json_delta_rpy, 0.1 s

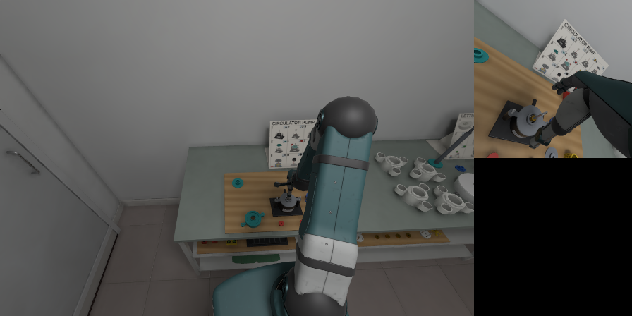R 502 -181 964, 0 0 -100, 91 -40 0, 96, tips 15 -11 123, 24 105 124, 6 105 125. Camera 18 158 1739, 67 -12 -73, -18 -98 0

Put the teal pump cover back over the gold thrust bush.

{"arm": {"position": {"x": -5.0, "y": 20.0, "z": 0.2}, "rotation": {"roll": 0.0, "pitch": -0.2, "yaw": 2.0}}}
